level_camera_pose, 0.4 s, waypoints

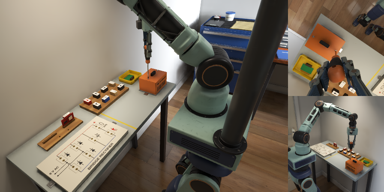R 5 394 943, 0 100 0, 29 0 -96, 31. Base. Camera 655, -2 59 81, 100 4 0
R501598486500600500529500404031 B500500500

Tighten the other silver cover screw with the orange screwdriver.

R501597485501600500521500402022
